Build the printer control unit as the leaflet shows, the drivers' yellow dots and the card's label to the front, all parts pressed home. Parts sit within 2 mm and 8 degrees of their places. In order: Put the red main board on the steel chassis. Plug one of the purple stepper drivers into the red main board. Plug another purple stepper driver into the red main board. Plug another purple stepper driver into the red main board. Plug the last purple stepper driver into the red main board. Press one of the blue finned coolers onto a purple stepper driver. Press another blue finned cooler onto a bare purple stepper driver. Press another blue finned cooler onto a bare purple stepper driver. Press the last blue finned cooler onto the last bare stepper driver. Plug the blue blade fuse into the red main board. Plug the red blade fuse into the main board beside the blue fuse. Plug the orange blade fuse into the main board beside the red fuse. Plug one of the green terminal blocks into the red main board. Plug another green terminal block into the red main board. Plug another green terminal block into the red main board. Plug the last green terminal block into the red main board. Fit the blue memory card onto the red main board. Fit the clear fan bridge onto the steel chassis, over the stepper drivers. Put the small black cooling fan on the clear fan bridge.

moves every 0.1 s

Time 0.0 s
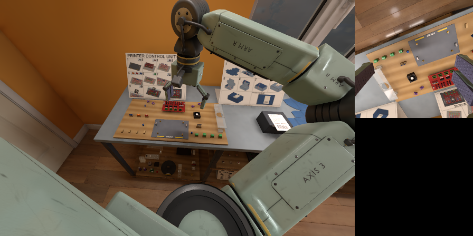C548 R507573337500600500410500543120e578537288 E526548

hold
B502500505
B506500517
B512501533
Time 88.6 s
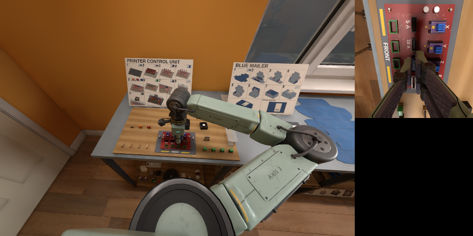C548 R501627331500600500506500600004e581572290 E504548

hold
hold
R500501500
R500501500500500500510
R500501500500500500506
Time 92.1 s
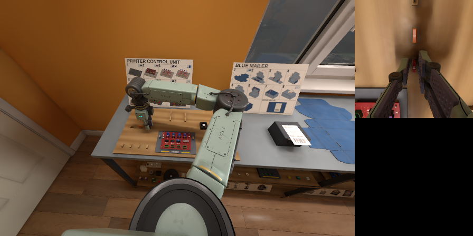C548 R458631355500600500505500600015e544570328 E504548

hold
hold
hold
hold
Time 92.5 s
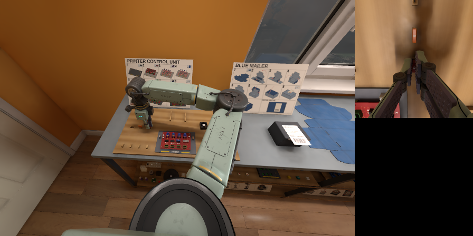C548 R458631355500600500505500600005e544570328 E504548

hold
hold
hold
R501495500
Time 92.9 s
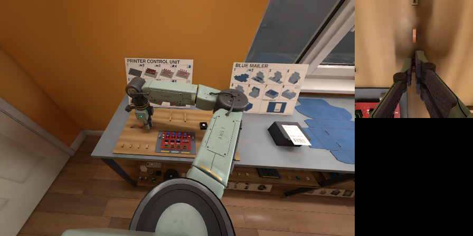C548 R458631355500600500505500600004e544570328 E504548

R501486500
R508479494
R520475485
R532478478
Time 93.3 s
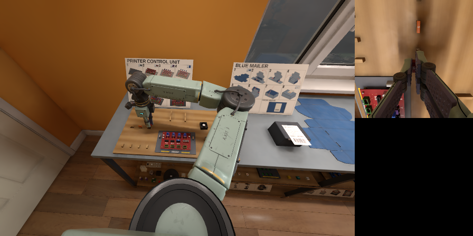C548 R463623352500600500505500600004e549566325 E504548

R539483473
R541490471
R541496471
R541502471
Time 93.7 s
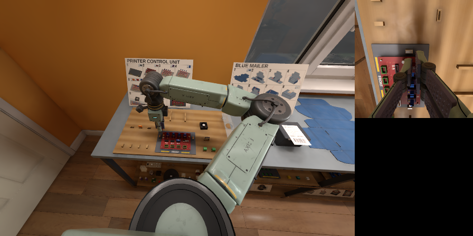C548 R478618342500600501505499600004e566564311 E504548

R537508475e531511465
R528513481e524515472
R515514489e513510484
R506511495
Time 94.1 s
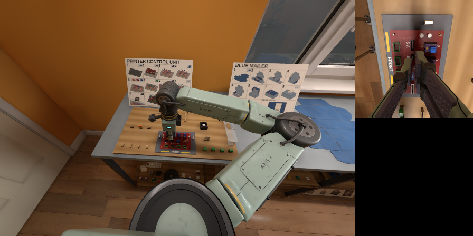C548 R492623332500600500506500600004e576569299 E504548

R501505499
hold
hold
R500501500
R500503500500501500500
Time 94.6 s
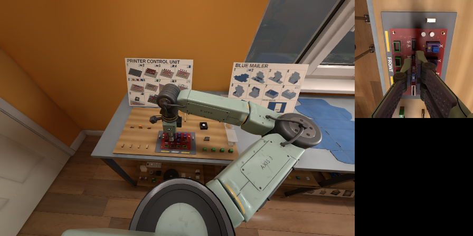C548 R493624331500600500505500600004e576569298 E504548

R499506500
R499507500
R500507500
R500508500
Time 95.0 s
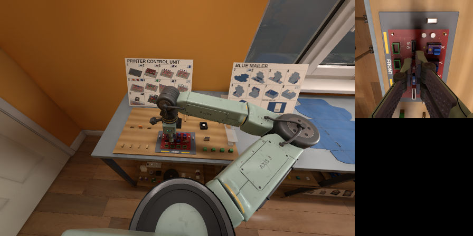C548 R492626331500600500506500600004e576570299 E504548

R500510500
R500510500
R500508500
hold
hold
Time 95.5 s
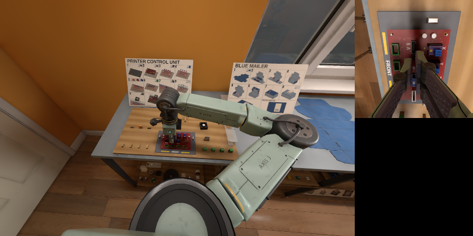C548 R492628332501600500506500600004e576571299 E504548

R500503500
R500499500
hold
R500499500
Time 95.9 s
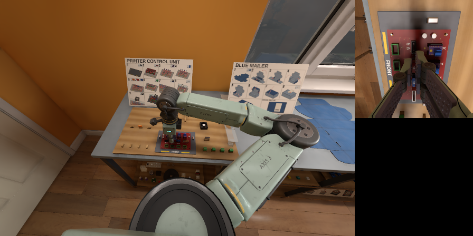C548 R492627331500600500506500600004e576571299 E504548

R500499500
hold
hold
R500501500
R500501500500500500510
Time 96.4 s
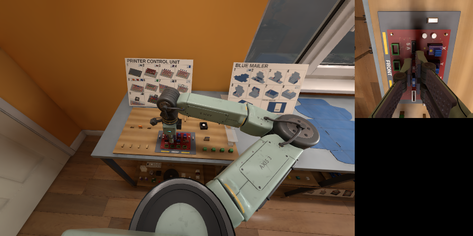C548 R492628331500600500506500600004e576571298 E504548

R500501500500500500506
hold
hold
R500499500
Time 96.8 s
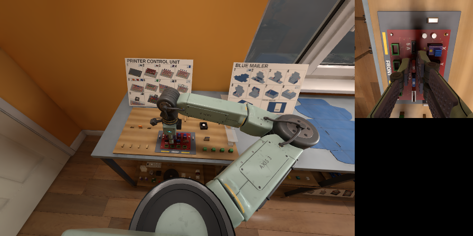C548 R492628331500600500506500600012e576571298 E504548

R500492500
R496484502500500500503
R483483509
R469486517
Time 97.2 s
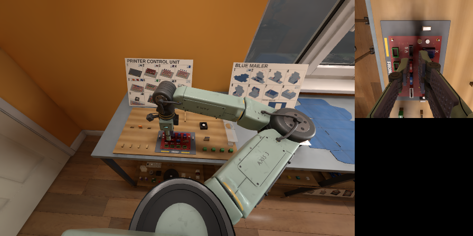C548 R487621334500600500506500600015e574568302 E504548

R460492522
R459497522
R458500522
R458503522
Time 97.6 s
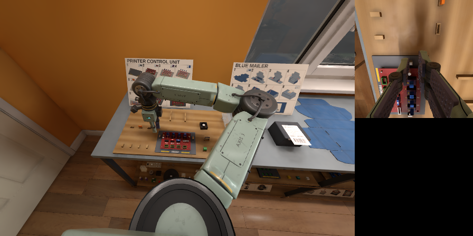C548 R469620344501600499506501600015e558564318 E504548

R457505523
R458506523e462505525
R461508521e462508522
R467511518e470508516
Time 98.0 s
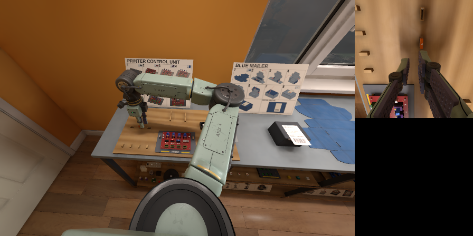C548 R451623353501600499506501600015e540566330 E504548

R476511513501499501500e479504510
R486510507e489503505
R495506503e496503502
Re501503500
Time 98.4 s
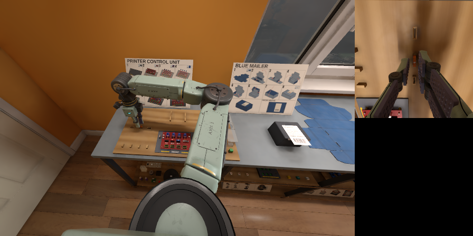C548 R446627356500600500505500600015e533567333 E504548

hold
hold
R501504500
R501508500
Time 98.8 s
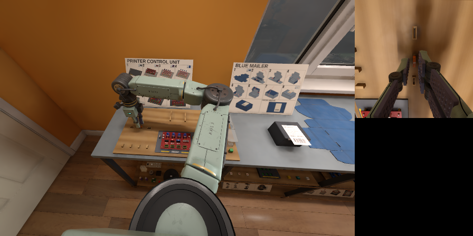C548 R446627356500600500505500600015e533568333 E504548

R500510500
R500509500
R500505500
hold
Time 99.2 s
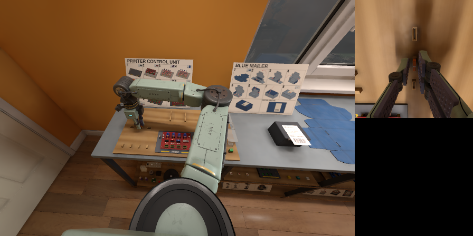C548 R446631356500600500505500600015e533570333 E504548

hold
R500500500500500500485
hold
hold
hold
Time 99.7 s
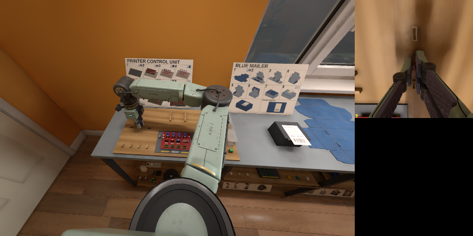C548 R446631356500600500505500600005e533570333 E504548

hold
hold
R500495500
R500486500
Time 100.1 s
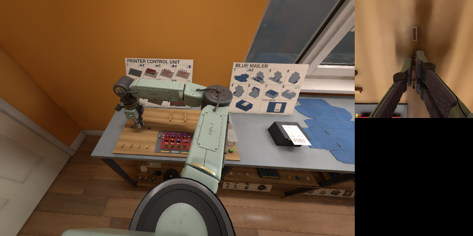C548 R446630356500600500505500600004e533569333 E504548

R509479495
R525479485
R537483477
R542490473
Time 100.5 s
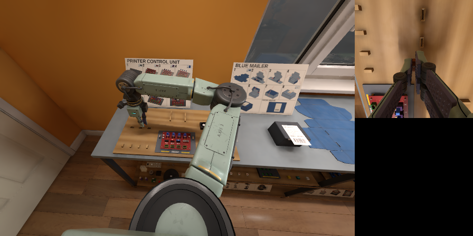C548 R453622351499600501505499600004e543565328 E504548

R544496472
R545499472
R543502473
R540505475e537509467
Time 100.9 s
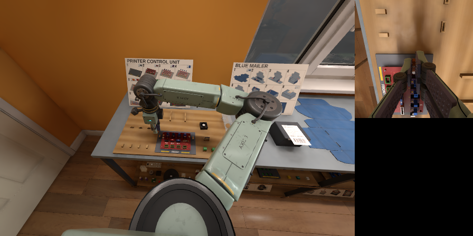C548 R475620338499600501505499600004e562565314 E504548

R533508479
R521509486
R510508493
hold
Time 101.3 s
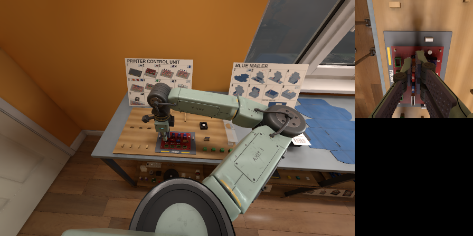C548 R485623332500600500505500600004e571568305 E504548

R501501500
hold
hold
R500503500
R500507500500499500500
